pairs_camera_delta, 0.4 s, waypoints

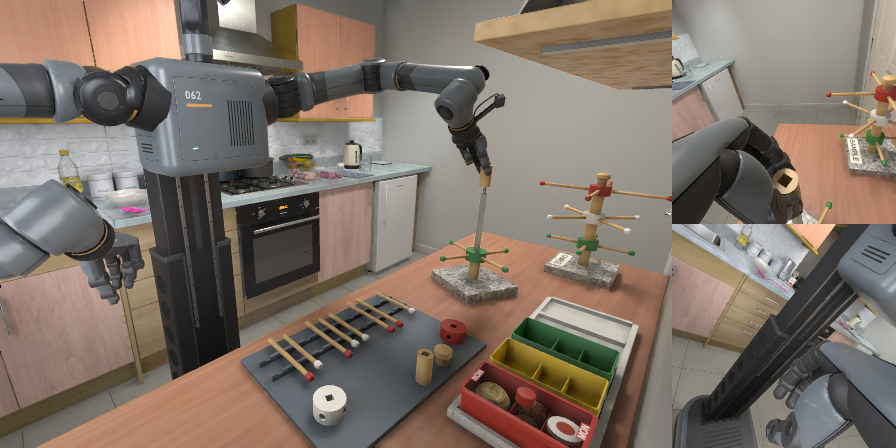R -383 112 595, -4 88 47, -17 -47 87, 22, tips 17 27 123, 25 66 125, 6 66 125, -13 41 66. L 399 -147 905, 43 89 17, -26 30 -92, 19, tips 17 -27 123, 25 -63 125, 6 -63 124, -14 -42 56. Base. Camera 474, 0 -95 -30

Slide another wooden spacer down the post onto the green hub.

R: position x=+0 y=+0 z=+0 grip=+1 thumb thumb_x=+0 thumb_y=-1 thumb_z=+0 index index_x=+0 index_y=+1 index_z=-1 middle middle_x=+0 middle_y=+0 middle_z=+0 ring ring_x=+0 ring_y=+0 ring_z=+0 | L: position x=+2 y=+13 z=+4 rotation rx=+0.3 ry=+0.2 rz=-0.1 grip=-15 thumb thumb_x=+5 thumb_y=-39 thumb_z=-18 index index_x=-2 index_y=+21 index_z=-8 middle middle_x=+0 middle_y=+20 middle_z=-10 ring ring_x=+0 ring_y=+1 ring_z=+0 | base forward=+0 left=+0 turn_left=+0.0
